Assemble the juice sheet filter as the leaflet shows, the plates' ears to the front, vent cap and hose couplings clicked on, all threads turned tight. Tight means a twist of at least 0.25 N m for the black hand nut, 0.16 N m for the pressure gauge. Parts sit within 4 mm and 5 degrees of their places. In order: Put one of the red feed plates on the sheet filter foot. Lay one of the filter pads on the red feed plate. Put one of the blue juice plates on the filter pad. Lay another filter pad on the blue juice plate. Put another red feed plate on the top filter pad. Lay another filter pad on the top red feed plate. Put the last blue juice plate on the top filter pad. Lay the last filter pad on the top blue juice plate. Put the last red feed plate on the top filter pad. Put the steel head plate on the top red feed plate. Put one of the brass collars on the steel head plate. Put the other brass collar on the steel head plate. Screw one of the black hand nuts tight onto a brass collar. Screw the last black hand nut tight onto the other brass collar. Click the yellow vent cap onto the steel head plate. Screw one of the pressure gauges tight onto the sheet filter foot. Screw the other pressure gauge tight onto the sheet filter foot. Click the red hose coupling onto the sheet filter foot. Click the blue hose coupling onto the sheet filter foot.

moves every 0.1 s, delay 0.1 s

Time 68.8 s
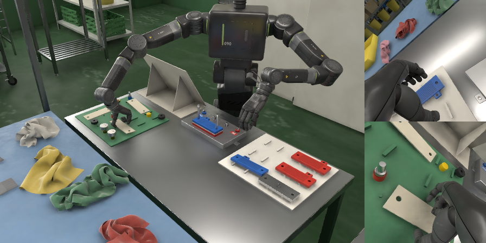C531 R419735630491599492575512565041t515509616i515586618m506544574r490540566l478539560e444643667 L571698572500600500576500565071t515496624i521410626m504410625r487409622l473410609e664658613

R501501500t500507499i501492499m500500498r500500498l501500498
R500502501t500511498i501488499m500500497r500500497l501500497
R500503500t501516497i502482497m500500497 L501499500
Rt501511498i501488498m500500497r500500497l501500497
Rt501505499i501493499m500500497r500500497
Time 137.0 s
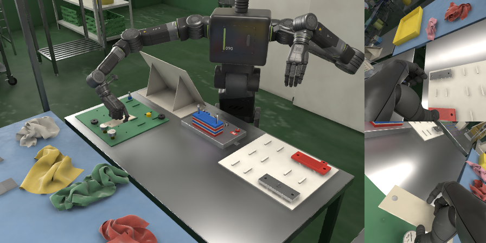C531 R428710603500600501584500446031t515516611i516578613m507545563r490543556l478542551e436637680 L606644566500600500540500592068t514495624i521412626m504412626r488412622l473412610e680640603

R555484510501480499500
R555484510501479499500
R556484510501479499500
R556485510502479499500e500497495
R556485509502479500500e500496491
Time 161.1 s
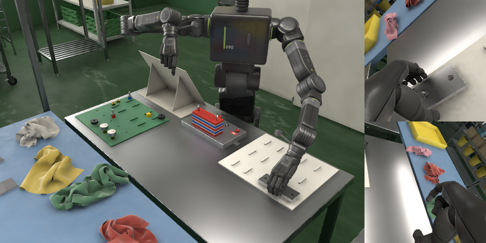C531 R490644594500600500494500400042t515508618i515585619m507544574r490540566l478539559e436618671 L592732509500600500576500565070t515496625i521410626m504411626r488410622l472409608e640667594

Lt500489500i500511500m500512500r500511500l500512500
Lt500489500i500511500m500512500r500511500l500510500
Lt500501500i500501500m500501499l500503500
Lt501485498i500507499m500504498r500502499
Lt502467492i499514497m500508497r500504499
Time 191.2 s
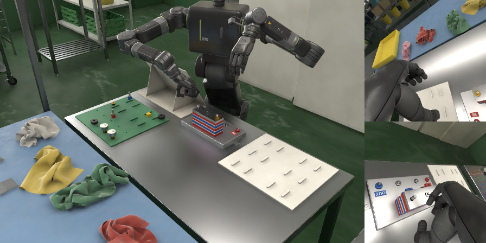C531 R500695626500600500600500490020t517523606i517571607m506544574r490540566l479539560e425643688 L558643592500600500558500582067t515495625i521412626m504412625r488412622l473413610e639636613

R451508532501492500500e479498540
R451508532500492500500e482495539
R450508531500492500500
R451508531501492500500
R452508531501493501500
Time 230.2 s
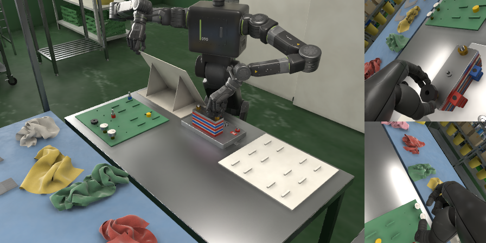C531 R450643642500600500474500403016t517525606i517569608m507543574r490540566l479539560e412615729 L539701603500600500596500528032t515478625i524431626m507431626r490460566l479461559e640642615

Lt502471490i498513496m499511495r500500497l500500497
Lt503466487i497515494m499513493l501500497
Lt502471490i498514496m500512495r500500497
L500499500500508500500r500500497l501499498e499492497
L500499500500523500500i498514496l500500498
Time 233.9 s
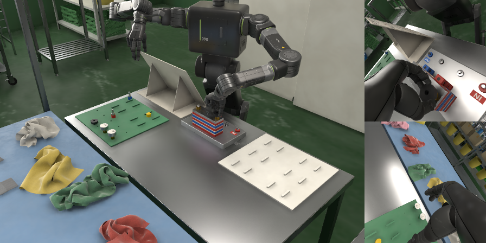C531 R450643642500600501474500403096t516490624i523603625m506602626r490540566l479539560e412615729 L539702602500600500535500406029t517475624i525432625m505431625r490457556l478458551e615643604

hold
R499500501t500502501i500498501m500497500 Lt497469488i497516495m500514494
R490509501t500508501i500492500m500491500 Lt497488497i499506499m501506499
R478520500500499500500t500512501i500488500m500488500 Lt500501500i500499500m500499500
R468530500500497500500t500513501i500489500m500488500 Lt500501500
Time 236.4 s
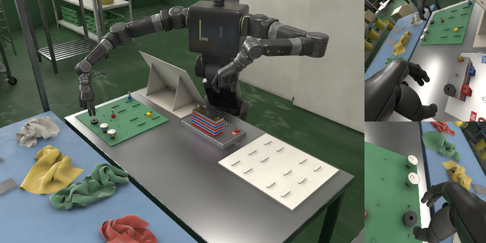C531 R381718639500600501522501402049t515514624i524579625m506579626r490540566l478539560e414643721 L548667598500600500600500510046t515484624i524423625m506422625r490460566l478461559e647625618

L512472494500463500500
L511472495500463500500
L511472494500463500500e500485501
L512471494500464500500
L512471494500467500500
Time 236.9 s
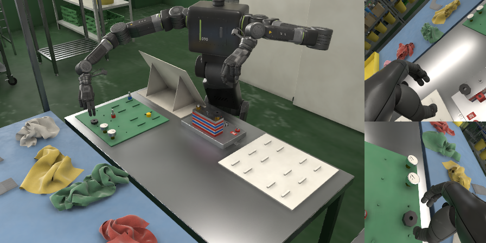C531 R381718639500600501522501402049t515514624i524579625m506579626r490540566l478539560e414643721 L553653594500600500573500568046t515484624i524423625m506422625r490460566l478461559e649619620

L512472494500478500500
L511474495501490500500
L508482497
hold
hold
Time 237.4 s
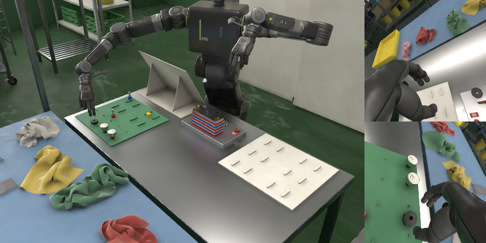C531 R381718639500600501522501402049t515514624i524579625m506579626r490540566l478539560e414643721 L558643592500600500558500582046t515484624i524423625m506422625r490460566l478461559e648616620

hold
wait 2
R500499501 L502500500
hold
hold
R501498500
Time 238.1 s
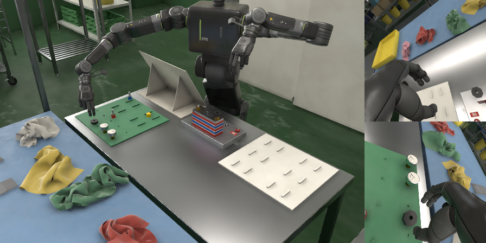C531 R381718639500600501522501402049t515514624i524579625m506579626r490540566l479539560e414643721 L558643592500600500558500582046t515484624i524423625m506422625r490460566l478461559e648616620

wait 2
R501510500
R501520500
R501526500
R501525501
R501520501
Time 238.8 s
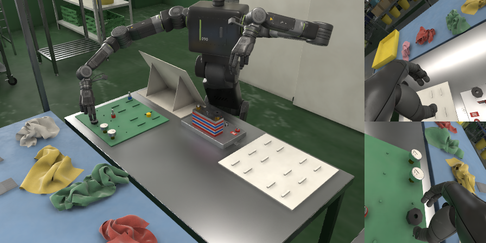C531 R381728639500600501522501402049t515514624i524579625m506579626r490540566l479539560e416648717 L558643592500600500558500582046t515484624i524423625m506422625r490460566l478461559e648616620

R500514501
R501507500
hold
hold
Rt500503500i500497500m500497500
Rt500509500i500492500m500491500
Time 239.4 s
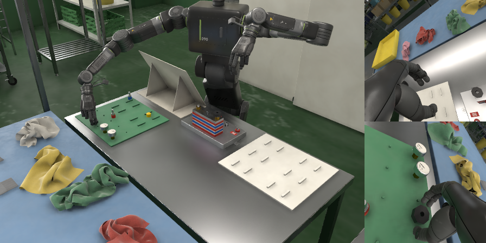C531 R381732639500600501522501402048t515515624i524578625m506578626r490540566l479539560e417651715 L558643592500600500558500582046t515484624i524423625m506422625r490460566l478461559e648616620

Rt500512500i500488500m500488500
Rt500511500i500488500m500489500
Rt500505500i500498500
Rt501507498i499497499m500497498r500500499l500500499
Rt502516496i499494498m500494497r500500497l501500497
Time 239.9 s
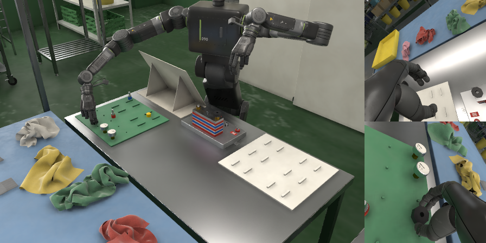C531 R381731639500600501522501402032t515522625i524570626m506568627r490540566l478539560e417651715 L558643592500600500558500582046t515484624i524423625m506422625r490460566l478461559e648616620

Rt502523493i499489497m499490495
Rr500500497l501501497
Rt502523494i498487497m500488496r500500497l501500497
R501498501t502522494r500500497l500500498
R501492501r500500497l500500498
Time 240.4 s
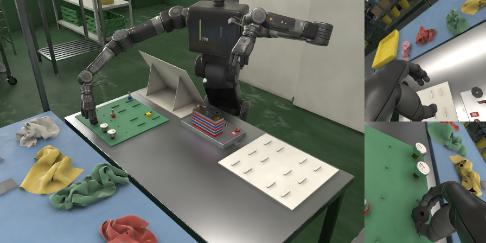C531 R381732639500600501522501402030t515524624i524569625m506568625r490540562l479539555e417651715 L558643592500600500558500582046t515484624i524423625m506422625r490460566l478461559e648616620

R500484500
R500476500r500501497l500501498
R501472501
R501473501
R501477500r500501498l500501498e496486507
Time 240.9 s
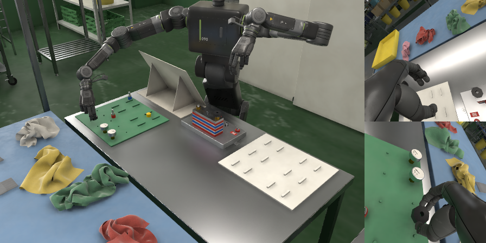C531 R381722639500600501522501402030t515524624i524569626m507568625r490541558l479540553e415645720 L558643592500600500558500582046t515484624i524423625m506422625r490460566l478461559e648616620

R501486500e497490502
hold
Rr499502499
hold
hold
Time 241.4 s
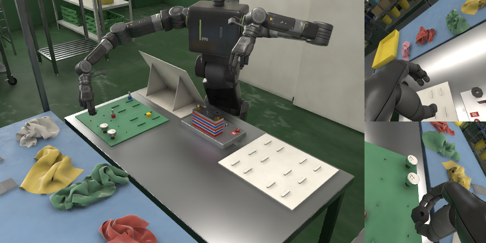C531 R381718639500600501522501402030t515524624i524569626m507568625r490543556l478541551e414643720 L558643592500600500558500582046t515484624i524423625m506422625r490460566l478461559e648616620

R514490500
R530482498500498500500
R542479497500489500500
R549482496500480500500
R551485496500472500500
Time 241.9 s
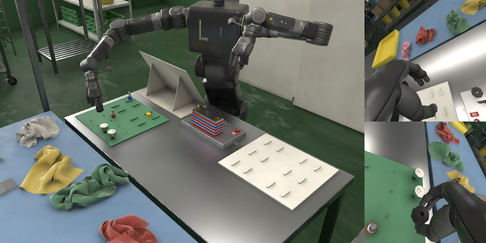C531 R396711637499600501536501407030t515524624i524569626m507568625r490543556l478541551e413639726 L558643592500600500558500582046t515484624i524423625m506422625r490460566l478461559e648616620

R551486496500467499500e500497491
R551487495500465499500
R552488495500465499500
R553488495500465499500
R553488496500465500500
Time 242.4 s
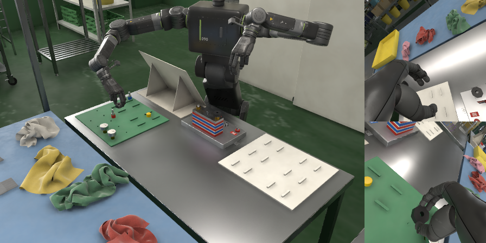C531 R423705635500600500582500443030t515524624i524569626m507568625r490543556l478541551e414638719 L558643592500600500558500582046t515484624i524423625m506422625r490460566l478461559e648616620

R552489496500465500500e504498472
R552489496501466499500
R553489496501465499500
R551489496500466500500
R552490496500466500500
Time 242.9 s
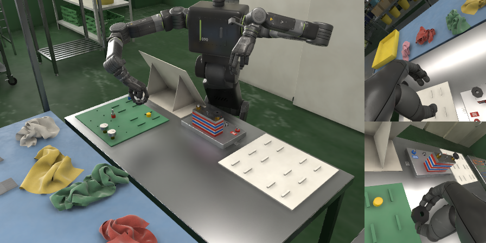C531 R449700633500600500600500502030t515524624i524569626m507568625r490543556l478541551e417639703 L558643592500600500558500582046t515484624i524423625m506422625r490460566l478461559e648616620

R552490496501466500500
R552490497501465500500e520498458
R552490497500465499500e524496455
R552491496500466499500
R552492497500466500500
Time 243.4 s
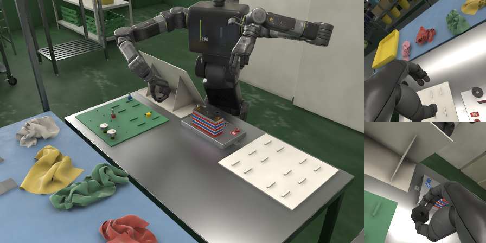C531 R478695630500600500577500564030t515524624i524569626m507568625r490543556l478541551e428638682 L558643592500600501558500582046t515484624i524423625m506422625r490460566l478461559e648616620

R551492497500466500500
R553493497500465500500e542496457
R552495497500466500500e546495459
R551496497500469500500e549498463
R549498497500479500500e544501472
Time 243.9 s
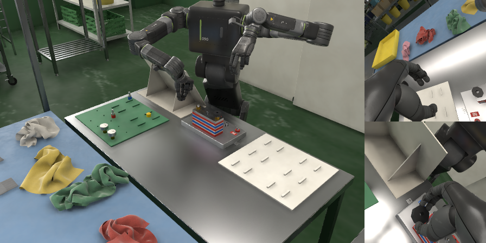C531 R505693628500600501528500596030t515524624i524569626m507568625r490543556l478541551e450637661 L558643591500600501558500582046t515484624i524423625m506422625r490460566l478461559e648616620

R544501498500490500500e538503479
R533506499e527503487
R523510500e520507492
R511507500e510505497
hold
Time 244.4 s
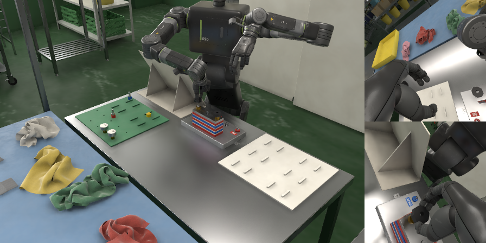C531 R519696627499600501524500597030t515524624i524569626m507568625r490543556l478541551e463639654 L558643592500600500558500582046t515484624i524423625m506422625r490460566l478461559e648616620

R500499501
hold
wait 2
R499499502
R498500503t503523494m499490497
hold
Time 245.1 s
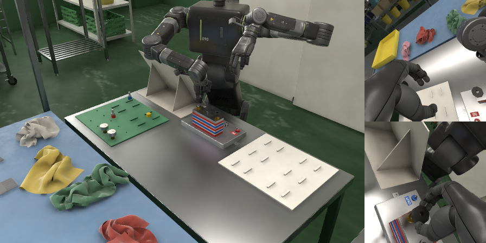C531 R519696627499600500524500597030t515524624i524569626m506568625r490543556l478541551e463639654 L558643592500600501558500582046t515484624i524423625m506422625r490460566l478461559e648616620

hold
hold
R500499501
R500500501
R500502500
R500503500
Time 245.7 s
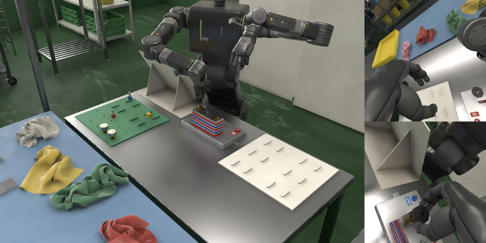C531 R519697627499600501524500597030t515524624i524569626m506568626r490543556l478541551e463640654 L558643592500600501558500582046t515484624i524423625m506422625r490460566l478461559e648616620

R500504501
R499504502
R499503502
R499503501
R499503501
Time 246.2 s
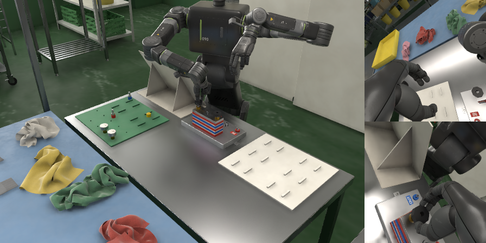C531 R518699627499600501524500597030t515524624i524569626m506568626r490543556l478541551e463641655 L558643592500600501558500582046t515484624i524423625m506422625r490460566l478461559e648616620

hold
hold
hold
R499499501500516500500
R499499501500531500500
R499500501500539500500e471505516
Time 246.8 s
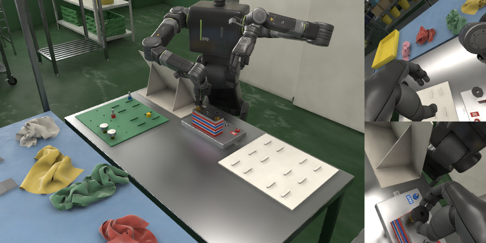C531 R519700627499600501537500593030t515524624i524569626m506568626r490543556l478541551e459643657 L558643592500600501558500582046t515484624i524423625m506422625r490460566l478461559e648616620

R499499501499539500500
R499499501499540500500
R499500502500537499500t502517495i499490497m500492497e472503520
R500502503500524499500t501506499i500496499m500497499
R501504504t500499500i500501500m500501500
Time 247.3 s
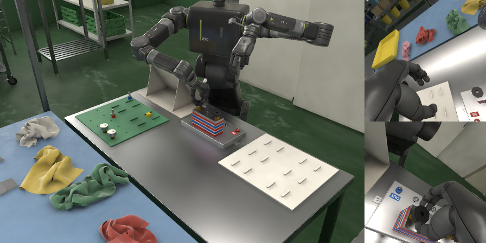C531 R518700627500600501586500550030t514523624i524569625m506568626r490543556l478541551e445644666 L558643592500600501558500582046t515484624i524423625m506422625r490460566l478461559e648616620

R504505505500502500500t501499500i500502500
R505504507t501500500i500503500m500502500
R505500512t502500500i500503500m500503500
R505500519t502499500i500506500m500507500r500499501l500499501
R507500521t504500500i500506500m500508500r500499502l501498503
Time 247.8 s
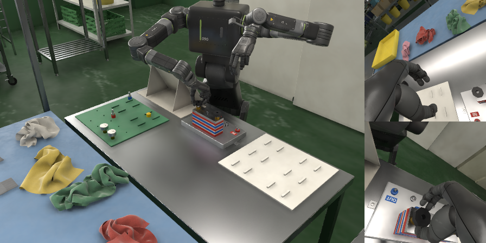C531 R520701629499600500589500546043t512513625i524572625m506571626r490543556l478541551e444645667 L558643591500600501558500582046t515484624i524423625m506422625r490460566l478461559e648616620

R511500519t504504500r500498506l501498505
R516500513t503508500r500499504
R519499506t501510499m501500500
R519499498t498511499r500498503l500500502
R517499491t494510499r500498503
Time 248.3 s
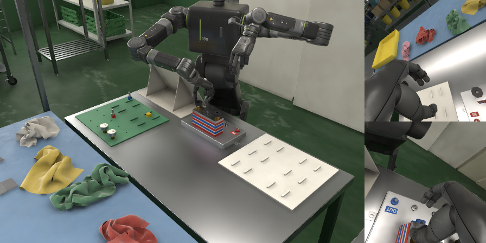C531 R526701635499600501589500546047t524516624i524578625m506577626r490540562l478539556e446646666 L558643592500600500558500582046t515484624i524423625m506422625r490460566l478461559e648616620

R512500485r500499503l500500502
R504500482t489499500l501500502
R495501482t490494501r500501502e507497494
R488501484t492491501e503495496
R483501490t495488501l500500501e497497501
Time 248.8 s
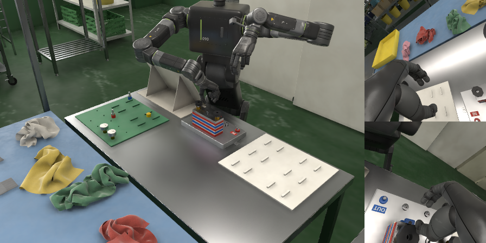C531 R529701627500600501588500547037t511526623i524578625m507577626r490540566l479539559e451645662 L559643592500600501558500582046t515484624i524423625m506422625r490460566l478461559e648616620

R480500497t499487501
R481500505t503488501
R484500511t505491501
R490499516t508495501
R496499519t509499501
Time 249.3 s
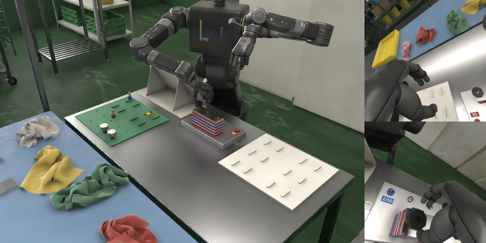C531 R521702628500600501588500547053t509510624i524578625m507577626r490540566l478539560e445646666 L558643591500600501558500582046t515484624i524423625m506422625r490460566l478461559e648616620

R503499518t506503501
R509500516t505506500
R514499510t502507500
R517499505t500508500
R518499498t497510500
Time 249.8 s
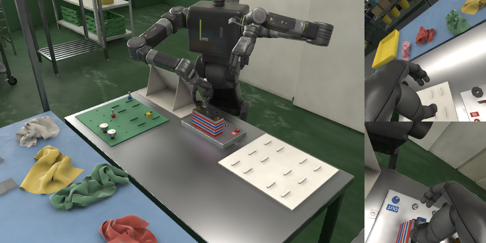C531 R524702635499600501588500547054t521508625i524578625m507577626r490540566l478539560e445646667 L558643592500600501558500582046t515484624i524423625m506422625r490460566l478461559e648616620

R516499491t493510499
R511499485t491508499
R504500481t489501499e512498491
R495501480t489496500e507496494
R488501483t491492501
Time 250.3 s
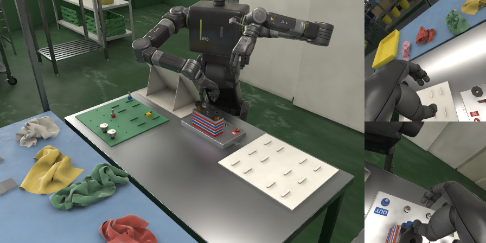C531 R530701629500600501588500547036t515527623i524578625m507577626r490540566l478539560e451646662 L559643592500600500558500582046t515484624i524423625m506422625r490460566l478461559e648616620

R482500489t494488501
R479500496t498487501
R480500504t502488501
R484500511t505490501
R489499516t508494501
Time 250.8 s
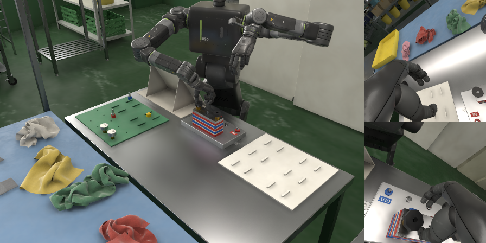C531 R522702627500600501588500547049t506513623i524578625m507577626r490540566l478539560e446646665 L558643591500600501558500582046t515484624i524423625m506422625r490460566l478461559e648616620

R495499518t509499501
R503499518t508503501
R509499515t505505500
R515499511t503509500
R516499505t500509500e508498493
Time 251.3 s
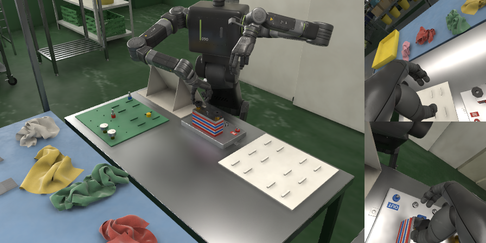C531 R522702635499600501588500547055t519508625i524578625m507577626r490540566l478539560e444647668 L558643592500600500558500582046t515484624i524423625m506422625r490460566l478461559e648616620

R512499502t497510500
Rt494510500
Rt492507499
Rt491504499
Rt491501499
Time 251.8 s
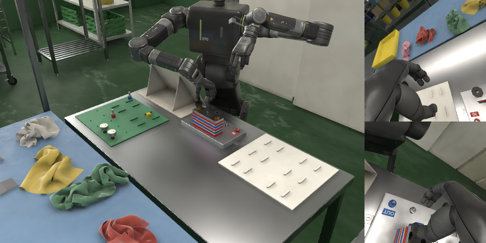C531 R526702636499600501588500547042t520520624i524578625m507577626r490540566l478539560e445646666 L558643592500600500558500582046t515484624i524423625m506422625r490460566l478461559e648616620

R500499498t491498500
R505499494t491496500
R509499489t492495500
R508500484t491493500
R502500481t493491500
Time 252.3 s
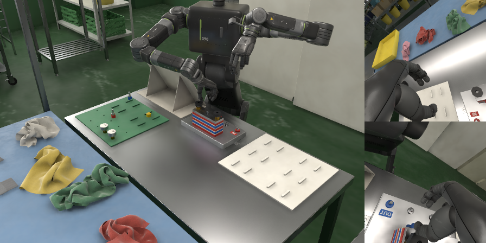C531 R529701634500600501588500547039t515523624i524578625m507577626r490540566l478539560e449646664 L558643592500600500558500582046t515484624i524423625m506422625r490460566l478461559e648616620

R494500481t495489501
R487500484t498488501
R482500490t501488501
R480500497t504491500
R482499504t505496500
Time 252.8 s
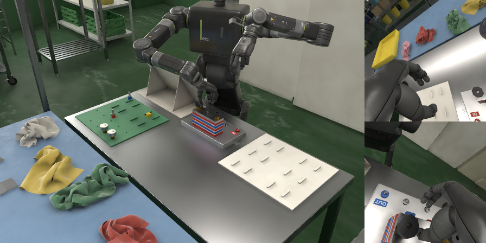C531 R526702626500600501588500547051t508511624i524578625m507577626r490540566l478539560e449646664 L558643591500600501558500582046t515484624i524423625m506422625r490460566l478461559e648616620

R486499510t506499500
R491499515t504505500e488497508
R497499518t503508500
R503499517t502509500
R509499516t503510500
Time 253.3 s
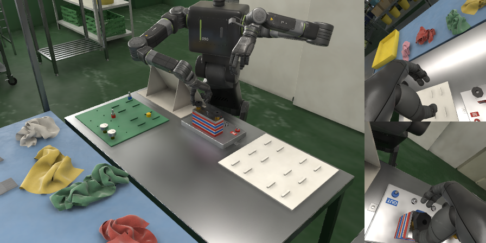C531 R520702632500600500588500547054t514509624i524578625m507577626r490540566l478539560e443646668 L558643592500600501558500582046t515484624i524423625m506422625r490460566l478461559e648616620

R515499512t502512500
R519499506t500513500
R520499498t497512500
R517499491t494509499
R510500484t492503499
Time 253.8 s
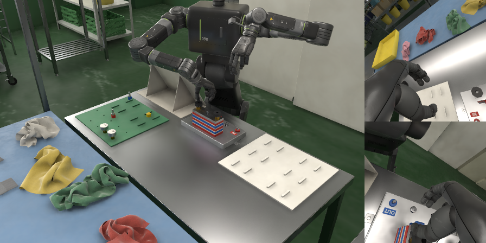C531 R529702634499600501588500547038t520524624i524578625m507577626r490540566l478539560e448647665 L558643592500600500558500582046t515484624i524423625m506422625r490460566l478461559e648616620

R503500482t492498500
R495500483t494495500
R489500486t496492501e502496497
R483500491t498489501
R481500497t501487501
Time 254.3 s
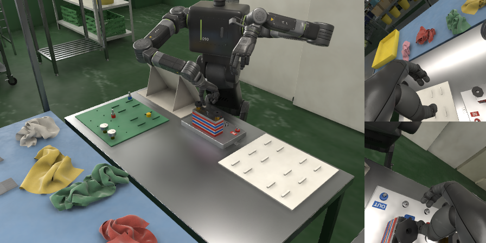C531 R528702627500600501588500547036t510526623i524578625m507577626r490540566l478539560e450646663 L558643592500600501558500582046t515484624i524423625m506422625r490460566l478461559e648616620

R481500504t504487501
R484500510t506490501
R489500516t509495501
R495499520t509499501
R503499520t507503500
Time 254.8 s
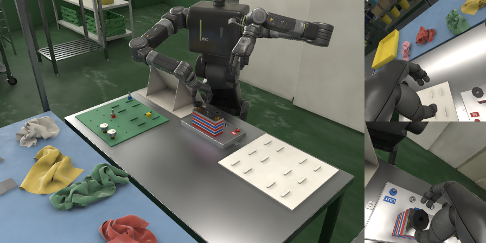C531 R520702630500600501588500547053t514509624i524578625m507577626r490540566l478539560e444646667 L558643591500600501558500582046t515484624i524423625m506422625r490460566l478461559e648616620

R510499516t504505500
R515499510t501507500
R517499504t499507500
R517499498t496509500e512498490
R515499491t493508500
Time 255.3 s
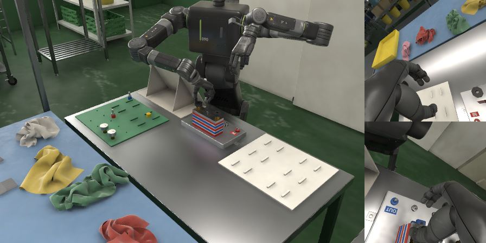C531 R526702635499600501588500547050t523512625i524578625m507577626r490540566l478539560e446647666 L558643592500600501558500582046t515484624i524423625m506422625r490460566l478461559e648616620

R510499484t491505500
R504500481t489500500
R495500481t489496500
R487501484t492492500
R482500490t496490500
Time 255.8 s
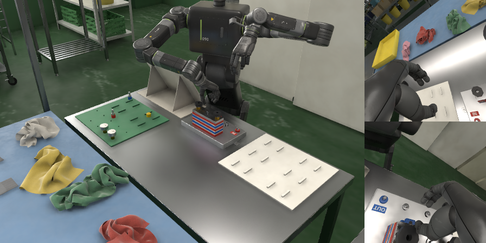C531 R529702628500600501588500547037t512526624i524578625m507577626r490540566l478539560e451647662 L559643592500600501558500582046t515484624i524423625m506422625r490460566l478461559e648616620

R480500496t500488500
R480500504t503489501
R483500510t505491501
R489499516t507495501
R496499519t509500501e489497508
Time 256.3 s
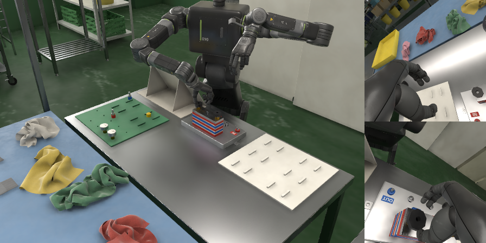C531 R521702628500600500588500547052t508510624i524578625m507577626r490540566l478539560e445647667 L558643591500600501558500582046t515484624i524423625m506422625r490460566l478461559e648616620

R503499519t508504501
R509499516t507507500
R514499511t505510500
R517499507t502512500
R513499503t499515500
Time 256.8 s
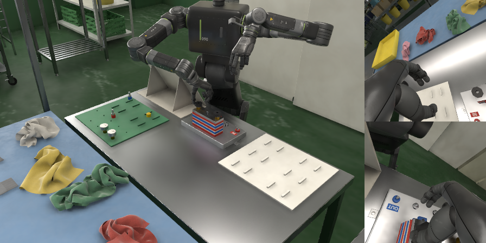C531 R524702635499600501588500547057t522506624i524578625m507577626r490540566l478539560e445646667 L558643592500600501558500582046t515484624i524423625m506422625r490460566l478461559e648616620

Rt495517499
Rt494509499
Rt492504499
Rt492500500
R502499497t494497500
